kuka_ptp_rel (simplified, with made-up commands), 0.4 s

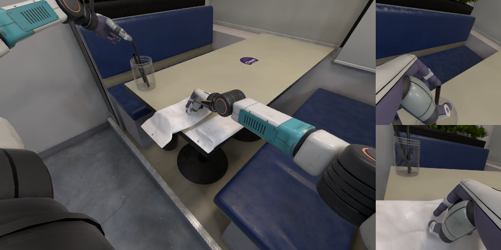R joints 75 -9 -91 57 76 -22 33, 535 347 254, -18 55 -82, 74 62 26, 0, tips 15 35 122, 16 59 122, 6 36 87, -9 31 78, -18 32 70. L joints -47 93 55 66 110 -42 47, 553 662 465, 60 -52 -61, -57 -81 13, 19, tips 15 -21 122, 15 -74 123, 6 -36 87, -9 -32 78, -18 -32 70. Torso joints 379. Camera 118 48 656, 58 42 -70, 59 -81 0

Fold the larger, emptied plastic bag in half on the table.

R: PTP_REL {A1 0.02, A2 0.02, A3 -0.02, A4 0.09, A5 -0.15, A6 -0.01, A7 0.18}
R: GRIP(4.3)
R: SET_thumb({thumb_x -0.7, thumb_y 1.2, thumb_z 0.4})
L: PTP_REL {A1 6.71, A2 -1.21, A3 3.41, A4 -1.40, A5 -4.79, A6 -9.36, A7 0.28}
L: GRIP(35.6)
L: SET_thumb({thumb_x 0.0, thumb_y 6.5, thumb_z 0.1})
L: SET_index({index_x 0.0, index_y -6.6, index_z 0.1})
